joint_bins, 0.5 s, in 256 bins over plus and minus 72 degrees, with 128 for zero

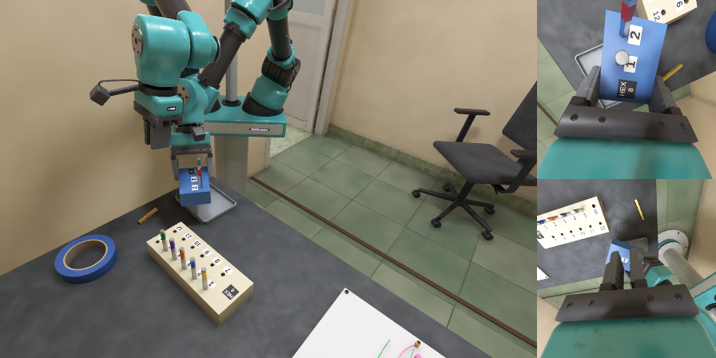R joints -19 44 79 -31 66 82, 724 -134 237, 7 -15 -99, -75 -65 4, 13. L joints -30 52 107 -85 35 113, 663 -78 108, 50 9 -86, 17 -98 0, 70. Camera 1277 34 542, -80 11 -59, 8 99 7

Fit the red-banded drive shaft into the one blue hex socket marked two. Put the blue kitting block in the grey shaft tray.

128 128 128 128 128 128 36 126 130 128 130 135 140 163
